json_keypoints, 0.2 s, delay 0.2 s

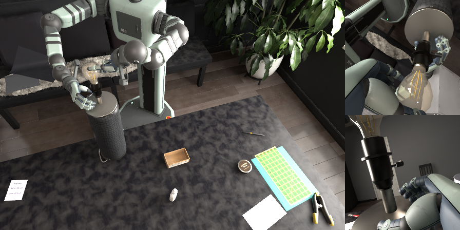R 601 118 432, -25 91 -34, 90 35 28, 57, tips 17 6 105, 18 74 106, 3 75 105, -9 76 102. L 590 153 601, 45 -85 -26, 65 12 75, 41, tips 12 -2 105, 12 -73 105, 5 -37 56, -8 -36 50. Camera 1054 625 1200, -56 -20 -81, -42 90 7
{"right": {"points": [631.2, 8.6, 472.8, 567.1, 104.3, 421.7, 635.6, 131.0, 443.1], "thumb": [16.6, 5.5, 104.8], "index": [17.8, 74.1, 105.5], "middle": [3.5, 75.3, 105.2], "ring": [-9.2, 76.5, 101.9]}, "left": {"points": [536.3, 255.4, 631.8, 610.1, 156.5, 623.4, 570.3, 149.3, 578.0], "thumb": [12.0, -1.5, 104.7], "index": [12.2, -73.1, 105.1], "middle": [5.4, -36.9, 56.4], "ring": [-8.3, -35.6, 49.7]}}

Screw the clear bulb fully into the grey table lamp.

{"right": {"points": [631.0, 9.1, 469.6, 566.5, 104.4, 418.2, 635.7, 131.4, 439.3], "thumb": [12.9, 4.9, 104.5], "index": [17.8, 74.3, 105.5], "middle": [3.5, 74.7, 105.2], "ring": [-10.2, 76.0, 102.1]}, "left": {"points": [498.4, 223.9, 631.8, 603.9, 157.6, 626.2, 564.8, 134.8, 575.2], "thumb": [12.4, 1.6, 104.7], "index": [12.1, -79.7, 105.1], "middle": [5.4, -36.9, 59.9], "ring": [-8.3, -34.6, 53.2]}}
